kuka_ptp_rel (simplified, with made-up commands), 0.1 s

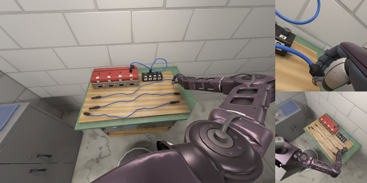R joints 67 83 -107 88 -4 -29 123, 466 -534 102, 34 -8 -94, 76 -57 32, 16, tips 11 26 104, 20 55 105, 6 54 105, -9 35 48, -18 35 43. Torso joints 791. Base. Head -25 52. Camera 118 -36 645, 55 -26 -79, -43 -90 0

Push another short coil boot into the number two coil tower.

PTP_REL {A1 -0.39, A2 0.43, A3 1.29, A4 -0.01, A5 -0.77, A6 1.62, A7 4.02}
GRIP(1.0)
